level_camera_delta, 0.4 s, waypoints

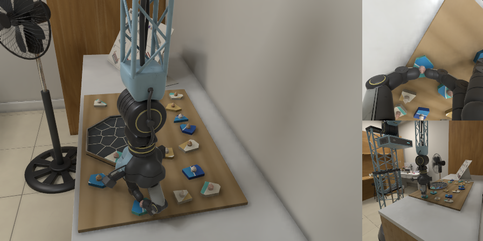R -62 584 510, 0 100 2, -69 -1 73, 9, tips 0 -18 158, 30 120 161, 0 14 160, -30 123 158. Base. Camera 615, 3 54 84, 100 -6 0

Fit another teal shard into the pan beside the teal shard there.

R500498500500500500491t500503499i500497502m500497499r500489508 B500500500
